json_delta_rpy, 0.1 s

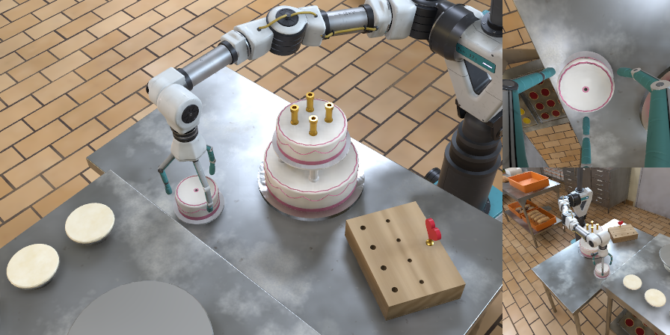R 800 -278 71, 0 0 -100, -80 60 0, 129, tips 0 -71 200, 61 36 200, -61 35 200. Base. Camera 1246 674 1292, -37 -56 -74, -80 60 -6

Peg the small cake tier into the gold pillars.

{"arm": {"position": {"x": 0.0, "y": -0.1, "z": -4.2}, "grip": 0.65, "thumb": {"thumb_x": 0.0, "thumb_y": 4.7, "thumb_z": 0.0}, "index": {"index_x": -4.1, "index_y": -2.6, "index_z": 0.0}, "middle": {"middle_x": 4.1, "middle_y": -2.1, "middle_z": 0.0}}}
